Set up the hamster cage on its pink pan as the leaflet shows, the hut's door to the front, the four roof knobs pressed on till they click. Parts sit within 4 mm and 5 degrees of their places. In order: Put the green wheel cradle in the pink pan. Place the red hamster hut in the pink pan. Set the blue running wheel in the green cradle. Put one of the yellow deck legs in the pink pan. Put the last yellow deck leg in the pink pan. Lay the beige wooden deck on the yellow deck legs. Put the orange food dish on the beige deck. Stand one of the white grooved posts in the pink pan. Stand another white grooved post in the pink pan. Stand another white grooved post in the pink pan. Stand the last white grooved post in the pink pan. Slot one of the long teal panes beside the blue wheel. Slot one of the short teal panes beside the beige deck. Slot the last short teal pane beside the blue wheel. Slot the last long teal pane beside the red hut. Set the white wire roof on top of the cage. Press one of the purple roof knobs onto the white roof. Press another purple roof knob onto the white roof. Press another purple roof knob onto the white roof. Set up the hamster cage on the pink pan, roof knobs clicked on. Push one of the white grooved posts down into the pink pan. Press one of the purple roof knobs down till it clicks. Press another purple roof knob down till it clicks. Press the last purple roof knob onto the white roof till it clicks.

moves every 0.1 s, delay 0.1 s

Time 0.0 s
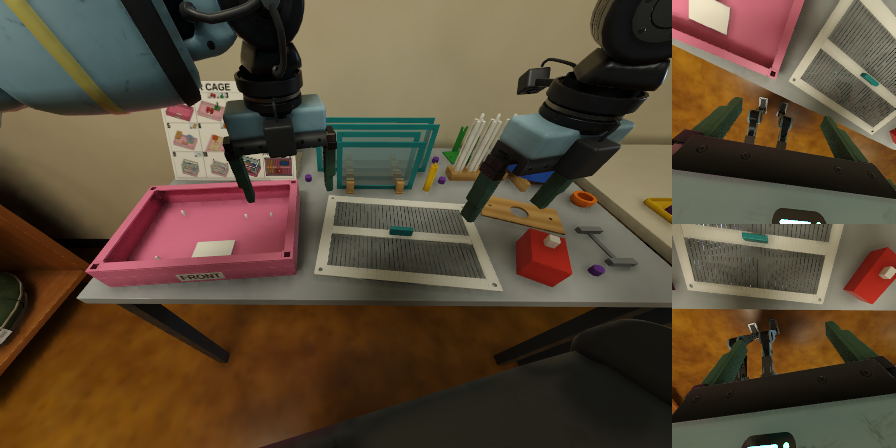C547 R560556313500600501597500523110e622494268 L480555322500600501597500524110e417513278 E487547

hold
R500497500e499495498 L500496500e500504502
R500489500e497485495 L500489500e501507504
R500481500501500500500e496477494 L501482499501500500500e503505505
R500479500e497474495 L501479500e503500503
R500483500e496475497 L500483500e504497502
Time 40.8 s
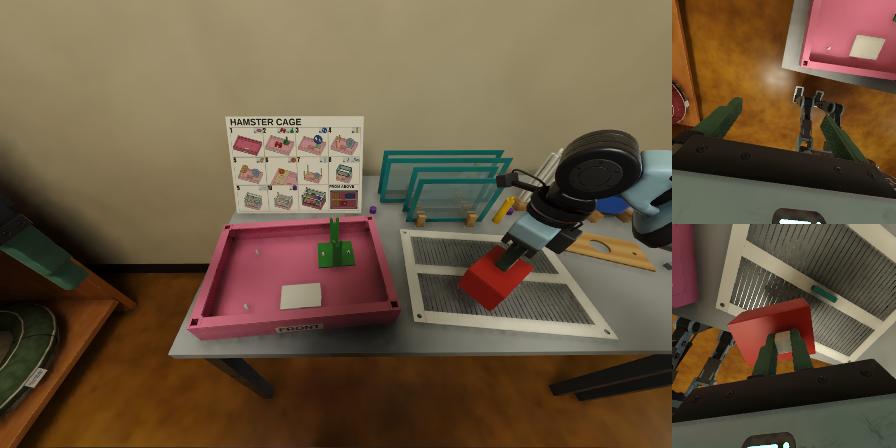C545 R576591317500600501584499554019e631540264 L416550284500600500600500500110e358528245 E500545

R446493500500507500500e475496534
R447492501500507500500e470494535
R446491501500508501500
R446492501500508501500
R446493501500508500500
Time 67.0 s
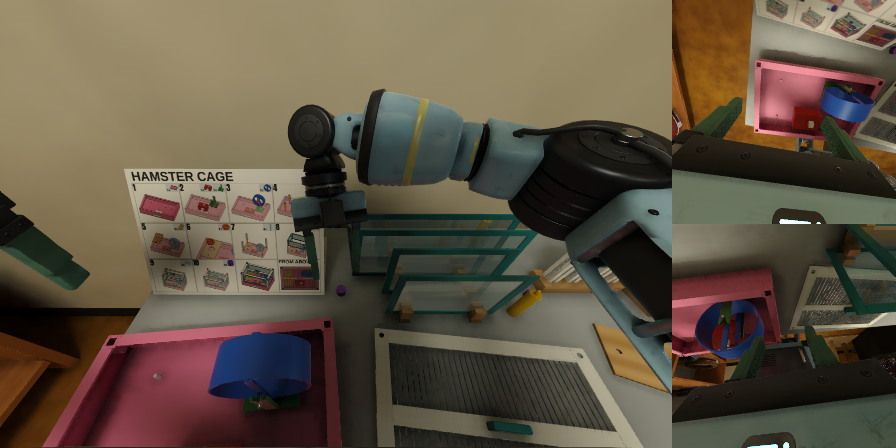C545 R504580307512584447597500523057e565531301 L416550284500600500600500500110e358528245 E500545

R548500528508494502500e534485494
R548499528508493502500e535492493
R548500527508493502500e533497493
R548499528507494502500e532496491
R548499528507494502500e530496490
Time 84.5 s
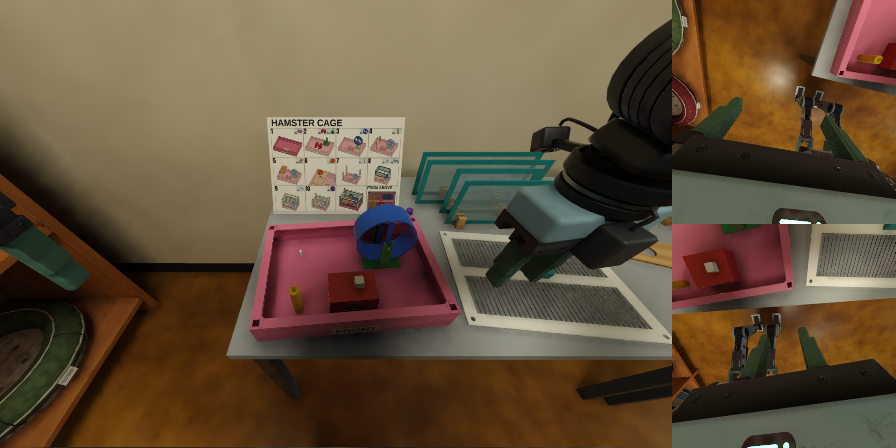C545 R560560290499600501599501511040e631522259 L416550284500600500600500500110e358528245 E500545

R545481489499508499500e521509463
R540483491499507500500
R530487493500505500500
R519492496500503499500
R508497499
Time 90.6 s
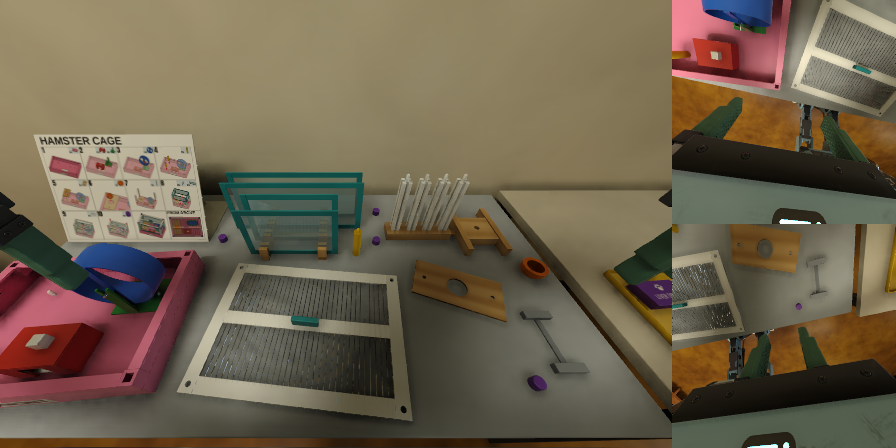C545 R581551285500600501600500499040e639526244 L416550284500600500600500500110e358528245 E500545

hold
L507503506500501500460
L518505513500503500460
L530508521500505500460
L538511526500506500463
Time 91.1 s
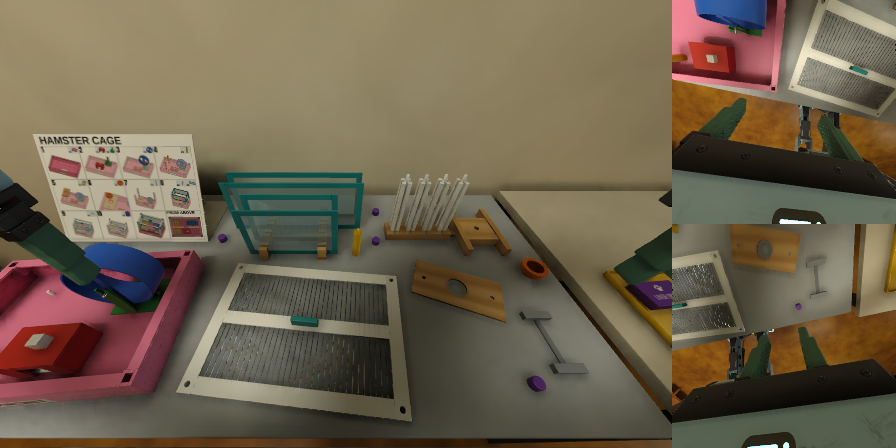C545 R581550285500600501600500499040e639526244 L422551288500600500600500497086e362527254 E500545

L541512530500506500500
L542512531501506500500e529493540
L543513531501507499500e532494538
L544512531501507499500e533497536
L544512531501507500500e537498535
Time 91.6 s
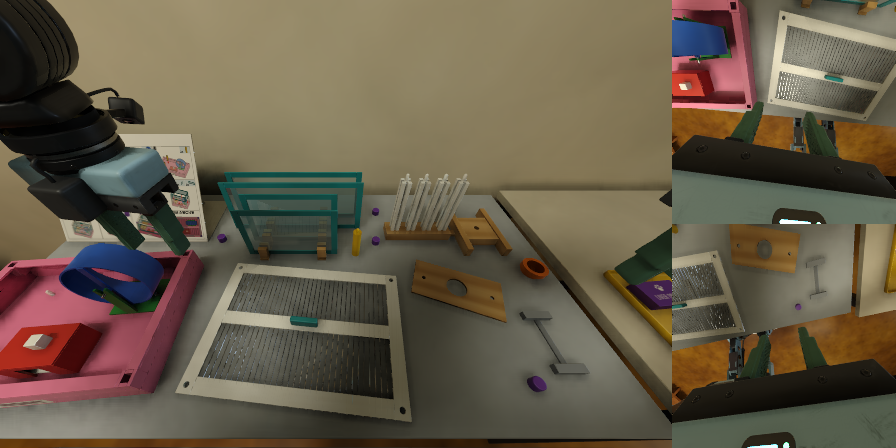C545 R581550285500600501600500499040e639526244 L445558304500600500599500485056e378524276 E500545

L543512531501507500500
L543512531501507499500
L543512531501507499500
L544512531500506499500
L544513532500506500500
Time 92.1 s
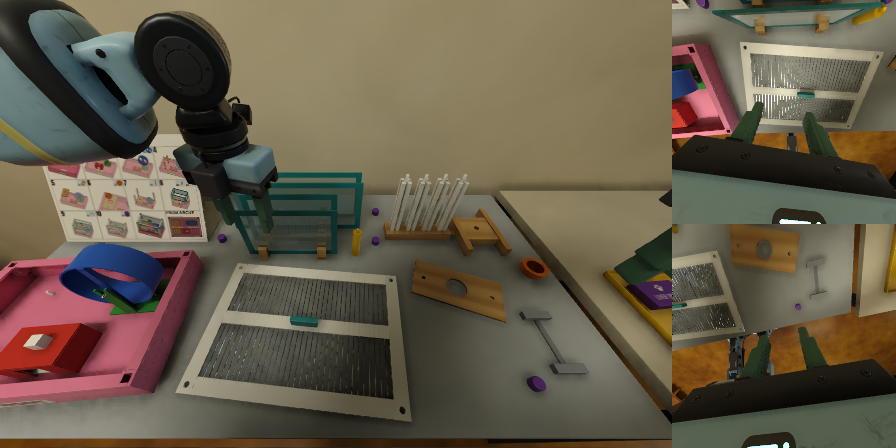C545 R581550285500600501600500499040e639526244 L469565321500600500596500472056e401525292 E500545

L543513532501507500500e546501517
L543512531501507499500
L543511532501507499500
L543512532501507499500
L543515531501507499500
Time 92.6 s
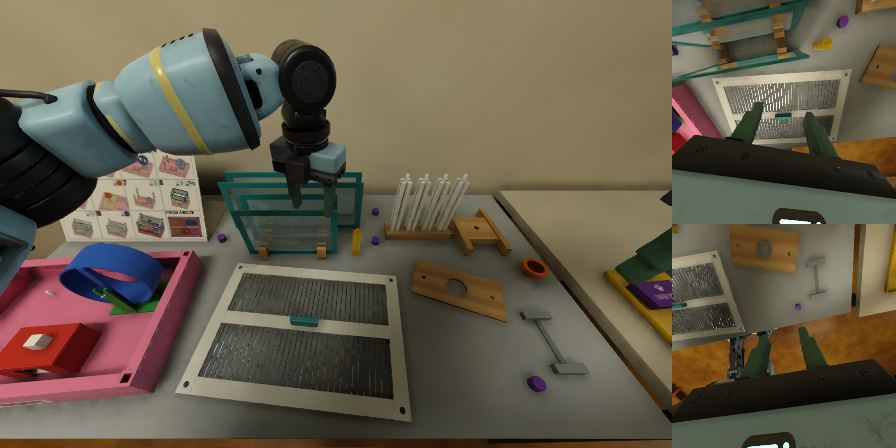C545 R581550285500600501600500499040e639526244 L492571338501600500592500460056e429528300 E500545

L541519530501506499500
L535529526501505500500
L528538520502504500500
L517541513501503499500e528519497
L508537507
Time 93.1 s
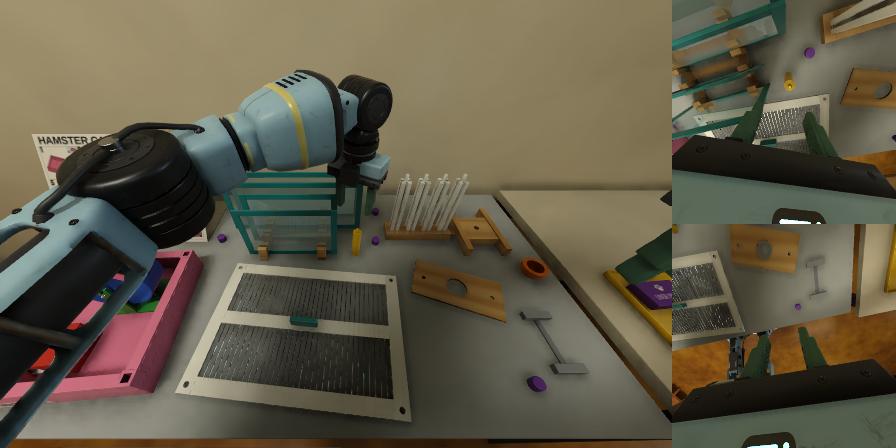C545 R581550285500600501600500499040e639526244 L511587351501600500588500452056e454537299 E500545

L502528504
L501519501
L500509501
L500503500
hold
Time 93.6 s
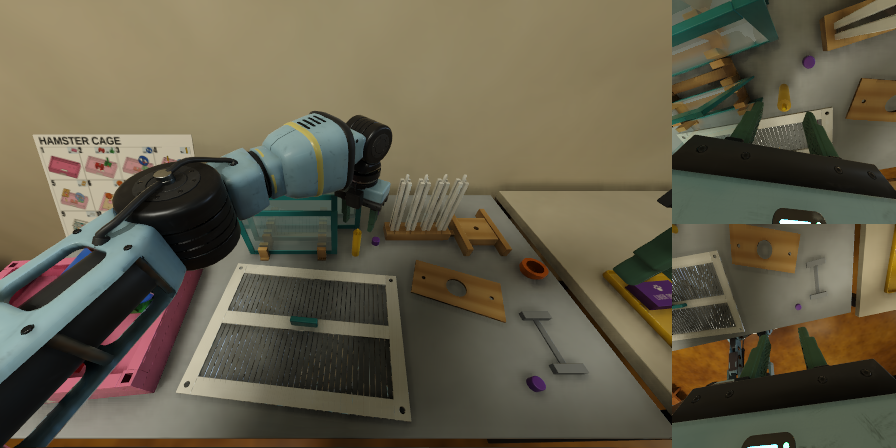C545 R581551285500600501600500499040e639526244 L513599352501600501587499451056e456543299 E500545

hold
L500509500501501500500
L501520500
L500528500
L500530500
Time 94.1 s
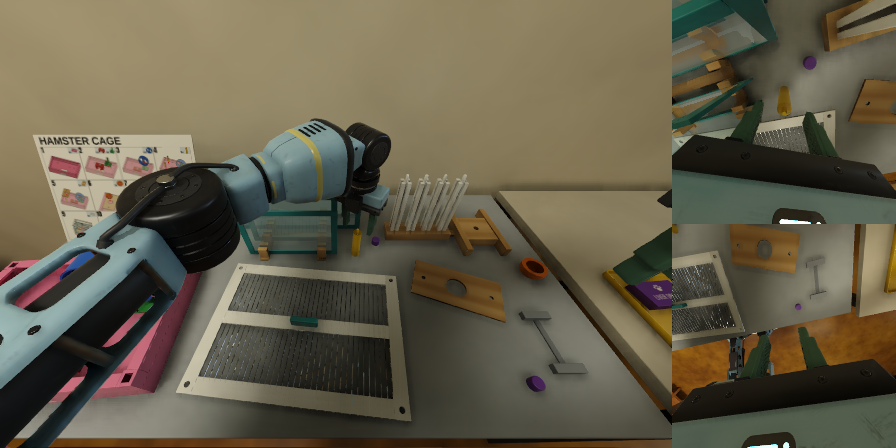C545 R581551285500600501600500499040e639526244 L513605352501600502587500450056e456547299 E500545

L500526500
L500517500
L500507500
hold
L500500500
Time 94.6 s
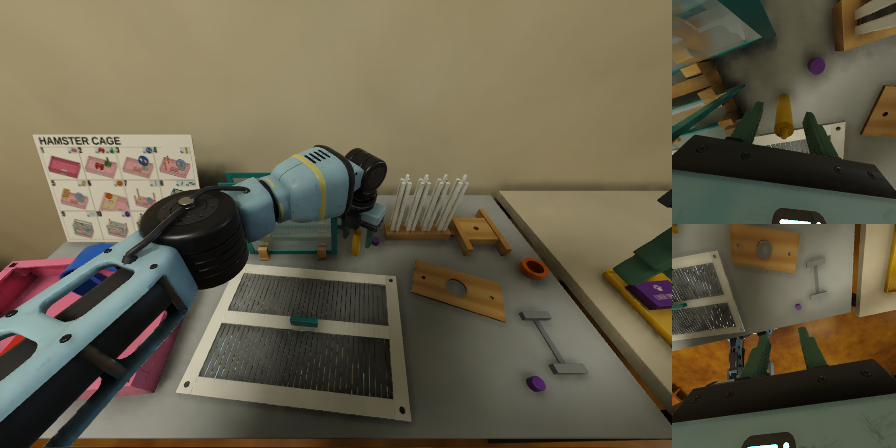C545 R581551285500600501600500499040e639526244 L513614352501600502587500450056e457551298 E500545

L500500500500500500460
L499500500500500500460
L500500500500500500460
L500500500500500500460
hold
hold
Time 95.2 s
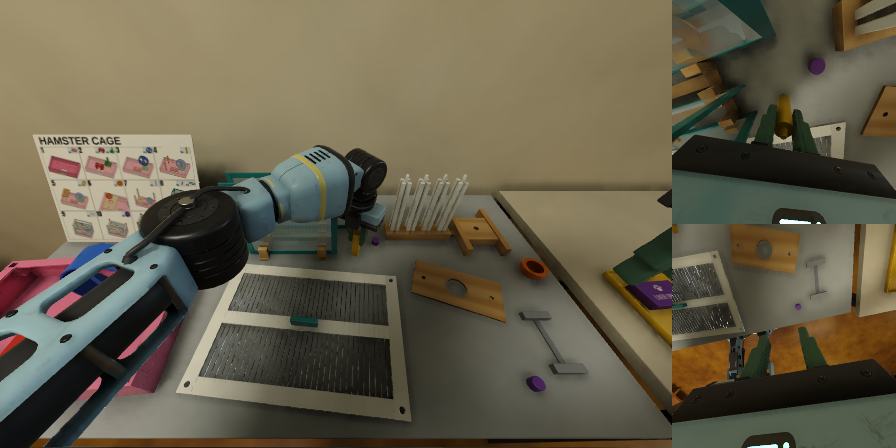C545 R581551285500600501600500499040e639526244 L513614352501600502587500450021e457551298 E500545

hold
hold
L500490500
L500479500
L499464500e497478503
L500453500e497472502
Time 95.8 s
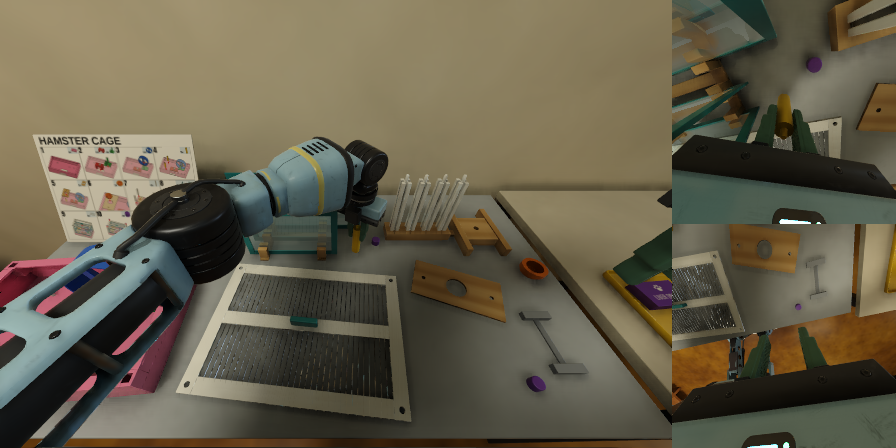C545 R581551285500600501600500499040e639526244 L512606352501600502587500450021e455546299 E500545

L500448500e500471501
L499447500e502472499
L497445500e503470498
L494446499
L487449498
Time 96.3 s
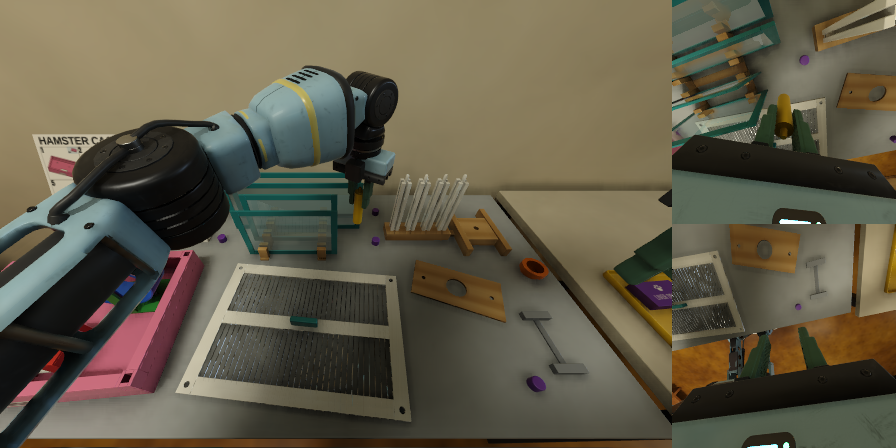C545 R581551285500600501600500499040e639526244 L511576352501600502587500450021e455530298 E500545

L478452497500499501500
L468459495
L461466493
L454476492e452485500
L449485491499499500500
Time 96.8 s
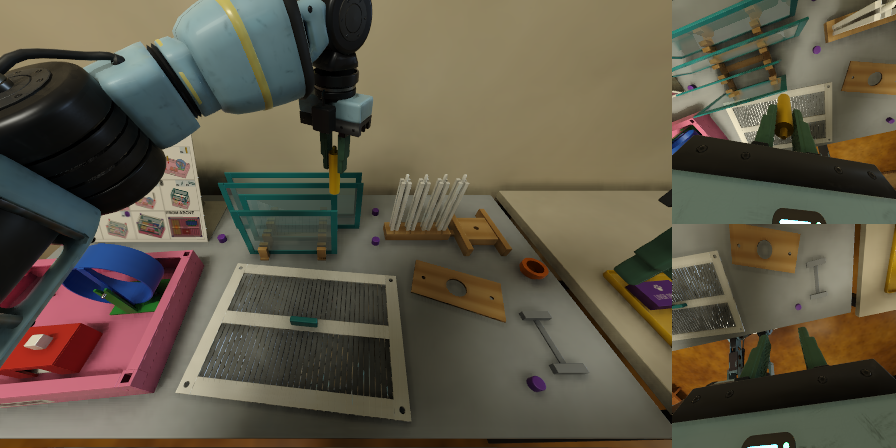C545 R581551285500600501600500499040e639526244 L493555349501600502587501451021e437519298 E500545

L447494490
L446500490499499500500
L446504491
L446505491e451505487
L447505490e453503483
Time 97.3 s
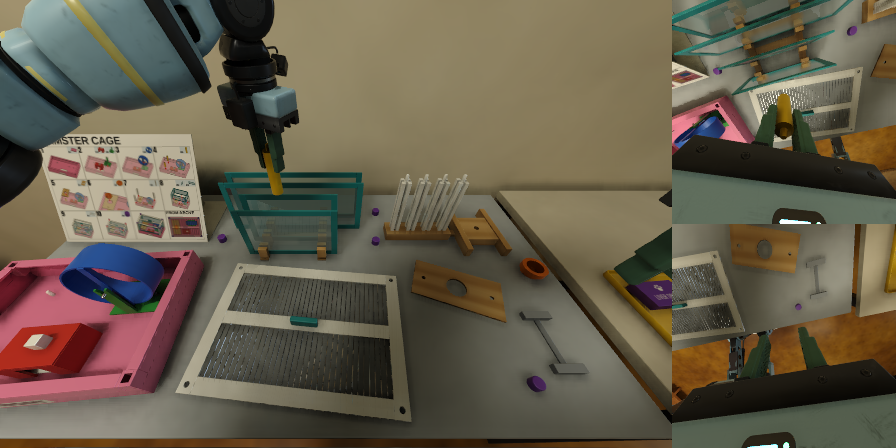C545 R581551285500600501600501499040e639526244 L464554344501600502588500452021e407521293 E500545

L447505490500499500500
L446506490
L447505491499499500500
L447504491
L447504491e467505475
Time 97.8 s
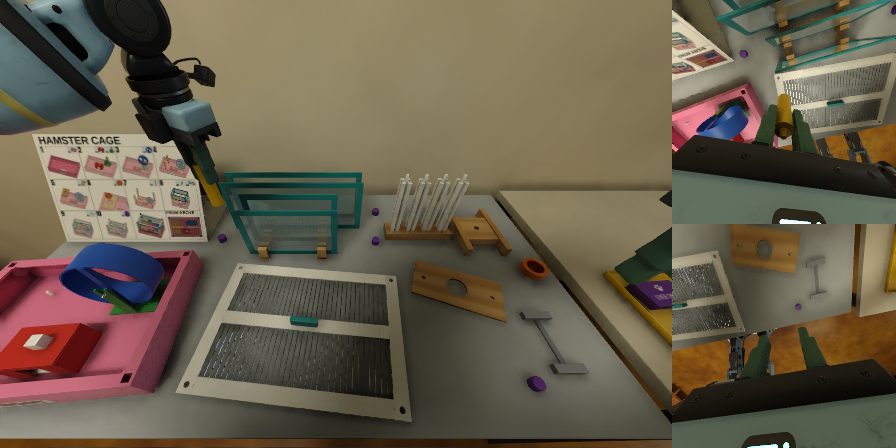C545 R581550285500600501600500499040e639526244 L434556338501600502588500453021e385525282 E500545

L447505490500499501500
L447505490
L447505491500499500500
L447505491
L447504491e479505473
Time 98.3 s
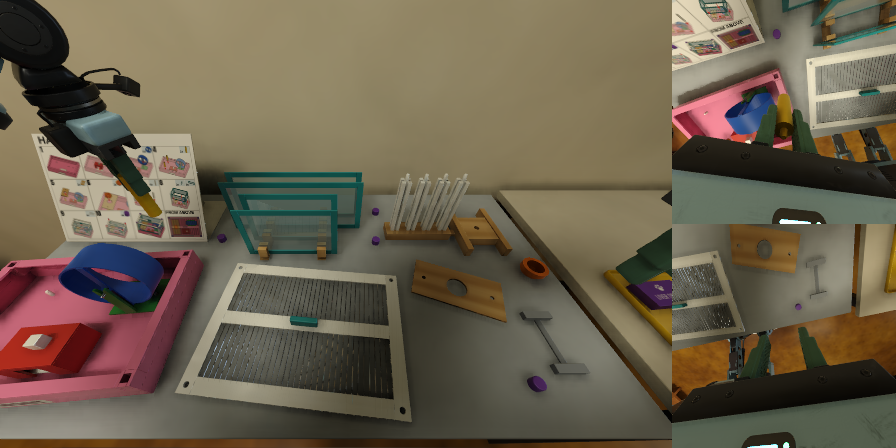C545 R581550285500600501600500499040e639526244 L404559333501600502589501455021e370529267 E500545

L447504491500499500500e482503475
L447504491e484506476
L447505490e487506480
L447505491e489504481
L447505491500499500500
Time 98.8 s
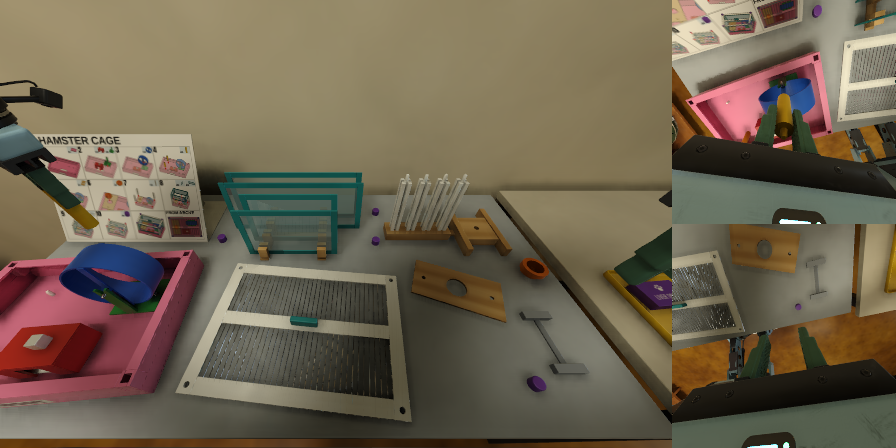C545 R581550285500600501600500499040e639526244 L375562328501600502590500456021e361532255 E500545

L448505491
L448506491500499501500
L448510492
L449515492501499500500
L452522492
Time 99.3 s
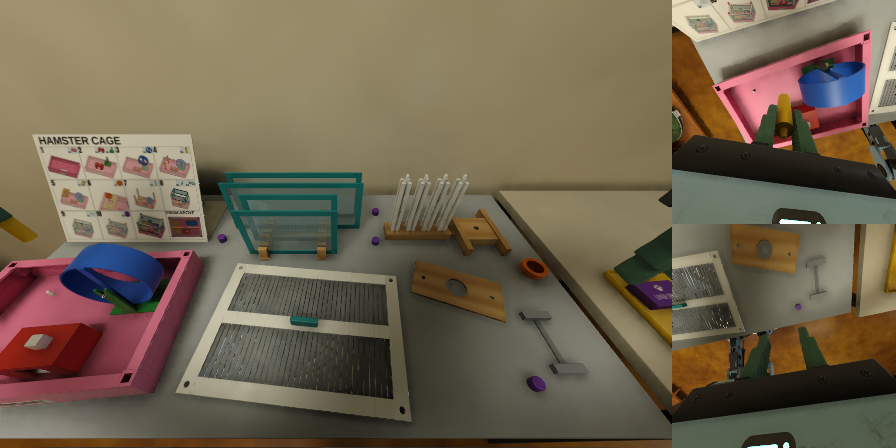C545 R581551285500600501600500499040e639526244 L346567323501600502590500457021e358535249 E500545

L456529492
L463537494500499501500
L470543495e498508497
L478548497e499508499
L485549498
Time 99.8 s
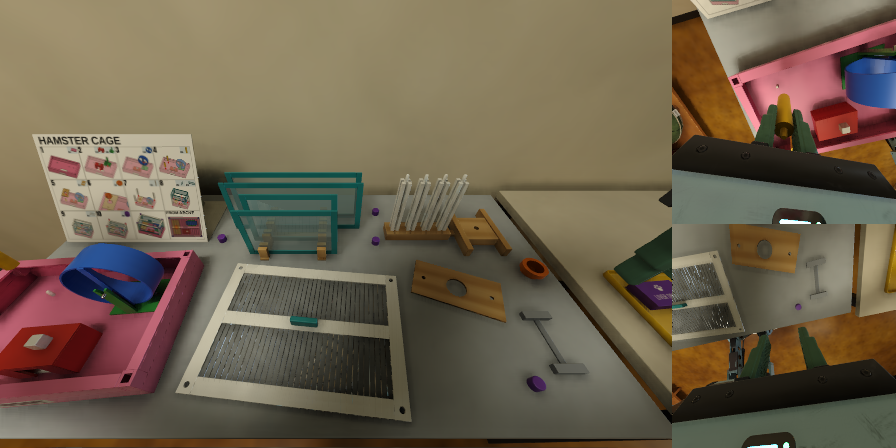C545 R581550285500600501600500499040e639526244 L327588319500600502591501458021e358540248 E500545

L492545499
L497536499
L500526500
L500517500
L500508500
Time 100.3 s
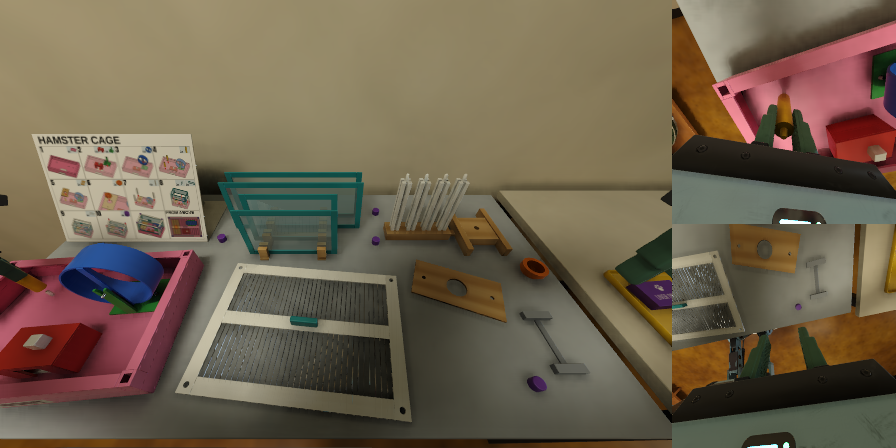C545 R581550285500600501600500499040e639526244 L325606319500600502591501458021e358545248 E500545

L500502500
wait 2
L500501500
L500503500
L500505500
L500505500
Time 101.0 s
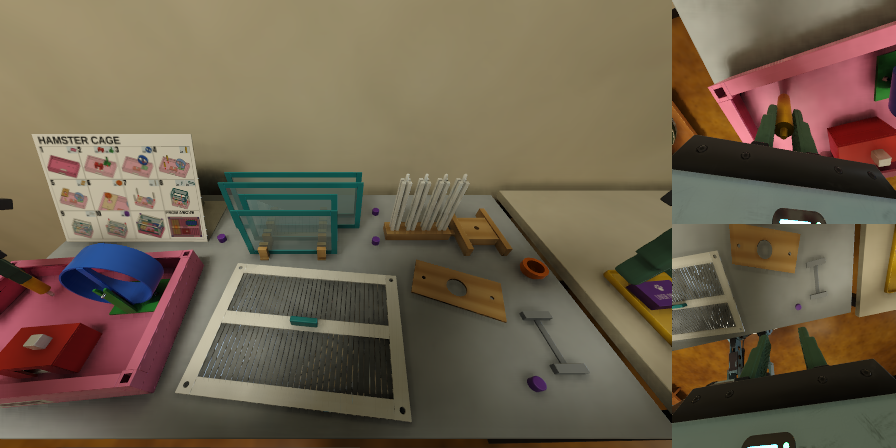C545 R581550285500600501600500499040e639526244 L325607319500600502591501458021e358545248 E500545

L500504500
L500504500
L500505500
L500505500
L500505500
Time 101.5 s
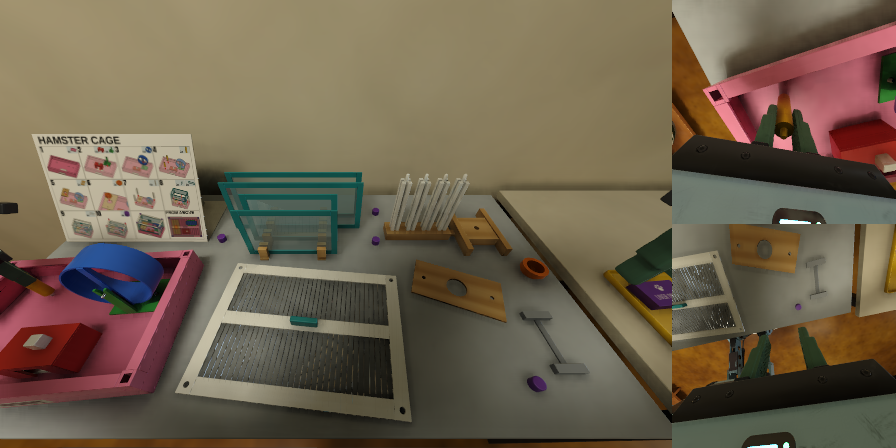C545 R581550285500600501600500499040e639526244 L325610319500600502591501458021e358546249 E500545

L500505500
L500505500
L500505500
L500504500
hold
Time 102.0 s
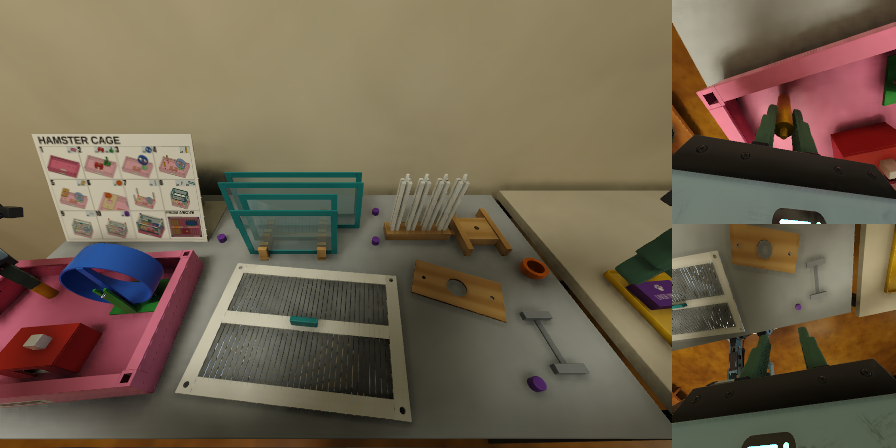C545 R581550285500600501600500499040e639526244 L324613319500600502591501458021e358547249 E500545

hold
L500500500
hold
hold
hold
L500501500500500500519
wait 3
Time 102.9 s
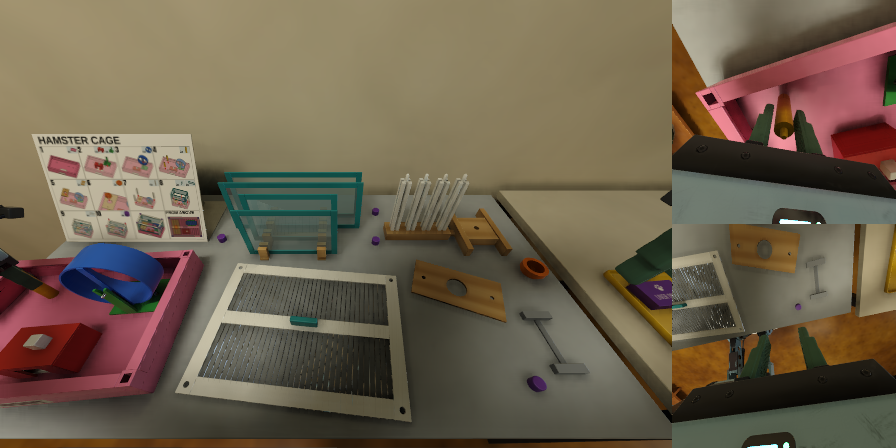C545 R581550285500600501600500499040e639526244 L325613319500600502591501458040e358547249 E500545

L500499500
L500494500
L500487500
L500476500
L500466500
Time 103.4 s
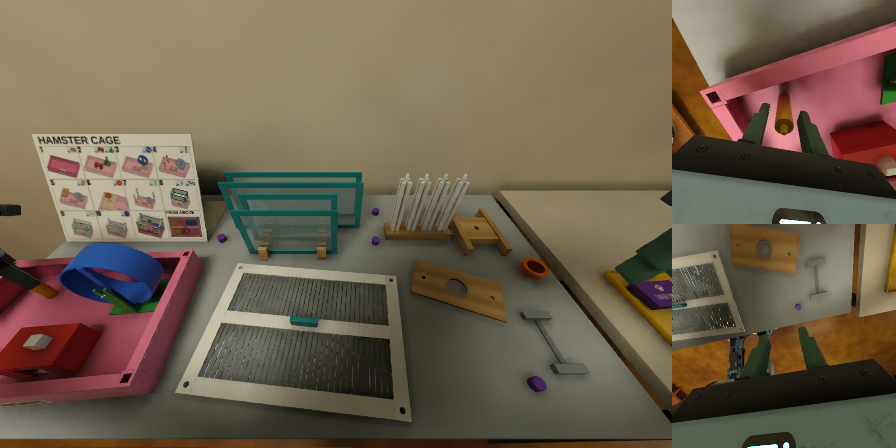C545 R581550285500600501600500499040e639526244 L325609319500600502591501458040e358545248 E500545

L500458500
L500454500
L500454501
L500457501
L500465500
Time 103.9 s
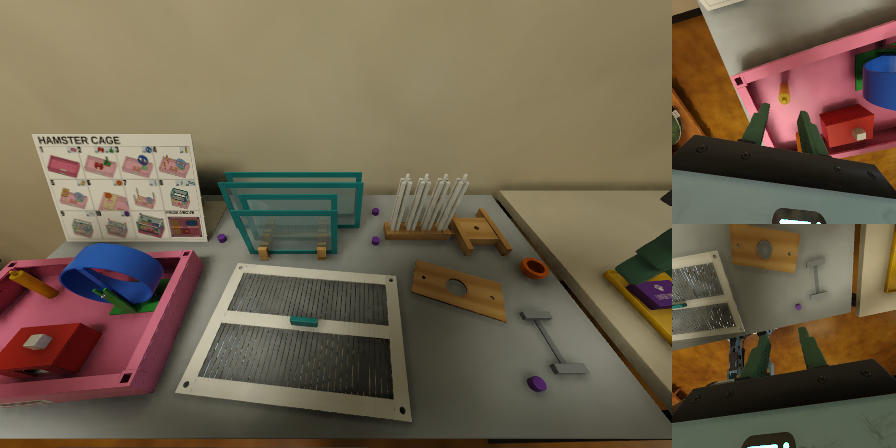C545 R581550285500600501600500499040e639526244 L325585319500600503591501458040e358539249 E500545

L500475500
L500487500
hold
hold
hold
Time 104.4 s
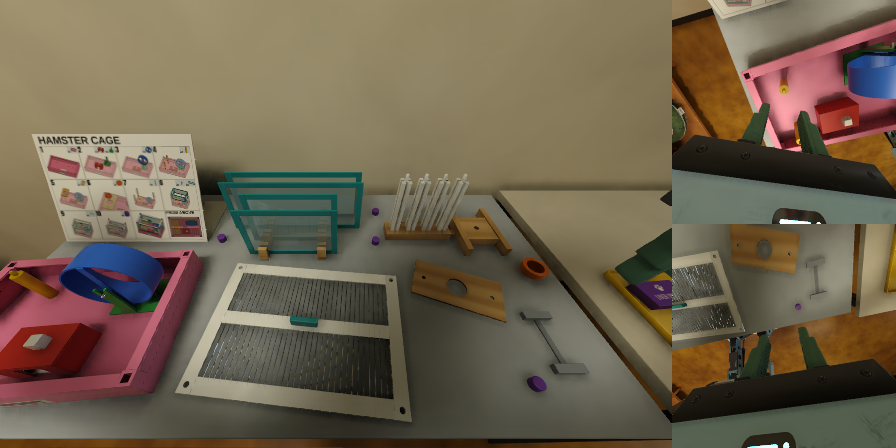C545 R581550285500600501600500499040e639526244 L325576319500600502591501458040e359537250 E500545

B500498500
B500493500
B500487500
B500481500
B499476500
B499472500
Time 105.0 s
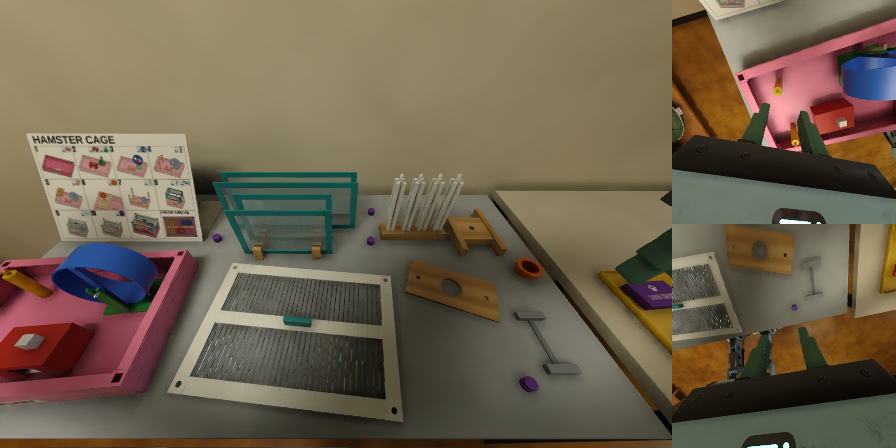C545 R581550285500600501600500499040e641526244 L325576319500600502591501458040e360537250 E500545

B500469499
B500467499
B499466500
B499465500
B500465500
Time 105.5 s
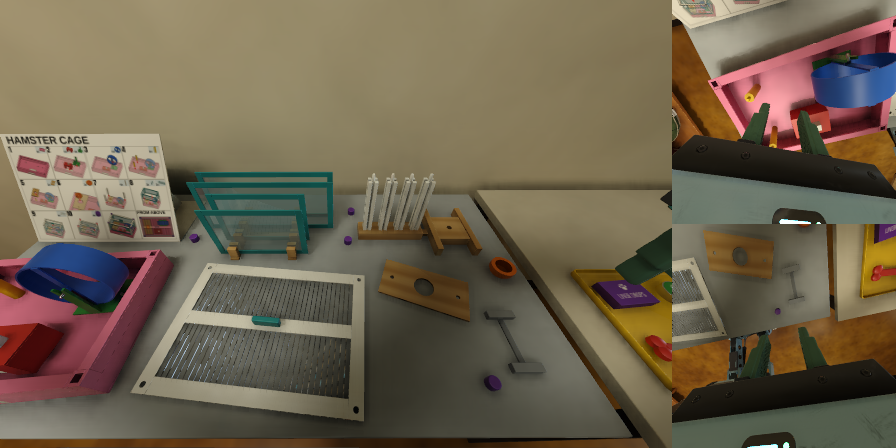C545 R581550285500600501600500499040e641526244 L325576319500600502591501458040e361537250 E500545

B500466500
B500469500
B499473499
B499477499
B500481500
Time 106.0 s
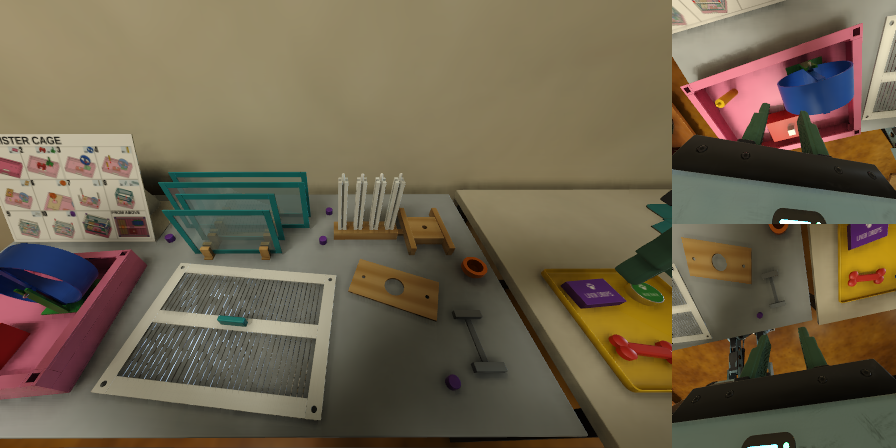C545 R581550285500600501600501499040e640526244 L324576319500600502591501458040e360537250 E500545

B500487500
B500493500
hold
hold
hold
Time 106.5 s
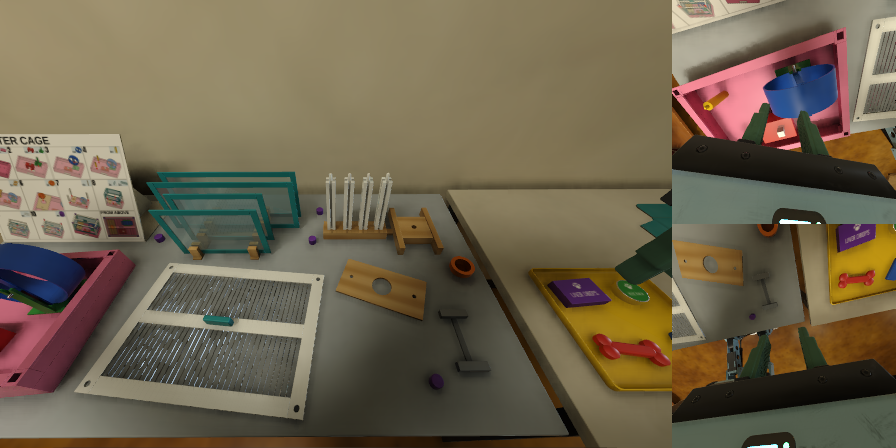C545 R581550285500600501600500499040e639526244 L324576319500600502591501458040e359537250 E500545

hold
hold
L510501500500498500540
L521503500500495500540
L535505500500492500540
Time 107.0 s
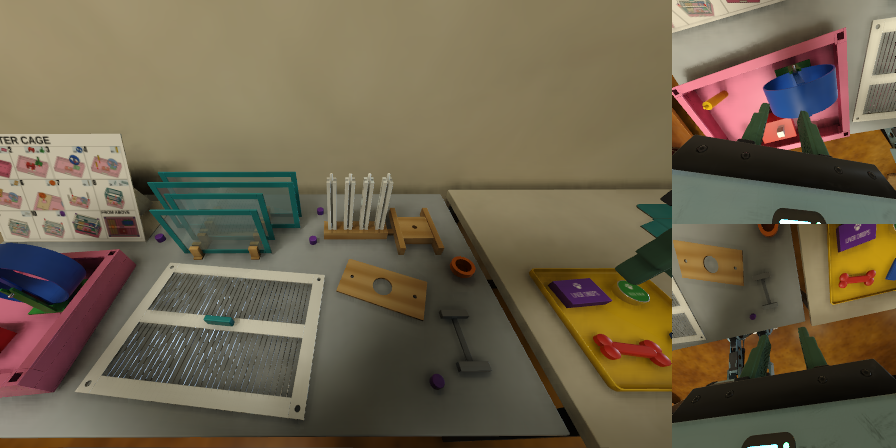C545 R581550285500600501600500499040e639526244 L328576319500600502592501460054e358538248 E500545

L546507501500489500540
L551508501499488500535
L552508501499488499500
L553507501500488499500
L553507501500487499500
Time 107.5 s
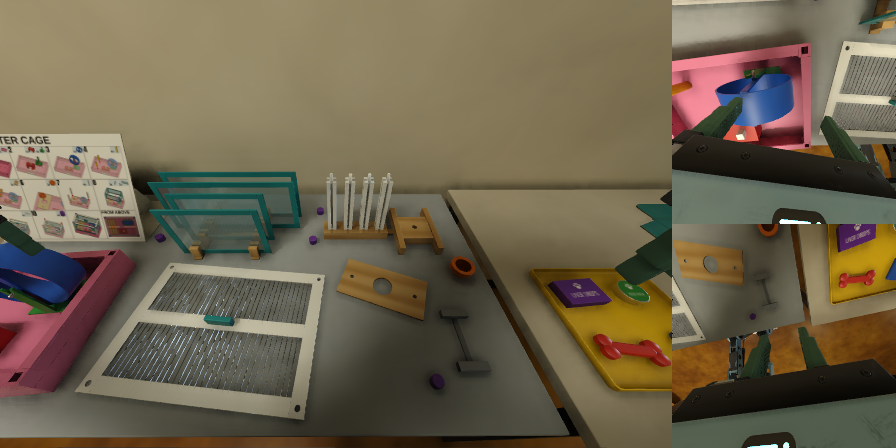C545 R581550285500600501600500499040e639526244 L353580320499600502598501480110e356541243 E500545

L553507501500487499500e501499505
L553507502500488499500e503498509
L554507502500488500500e505500514
L553508502499488500500e506502516
L553507502500488499500e508499520
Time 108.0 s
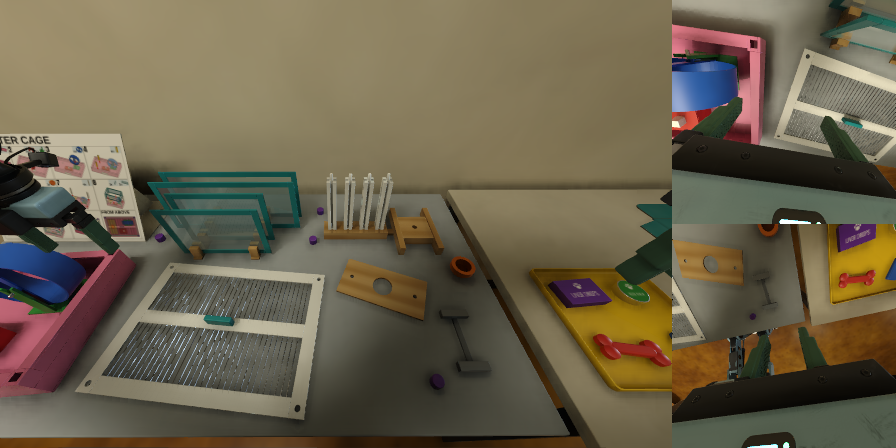C545 R581550285500600501600500499040e639526244 L383584321499600502600501504110e358541248 E500545

L552507501500487499500
L552507501500487500500
L552507501500488500500
L553508502500488499500
L553508502500488499500
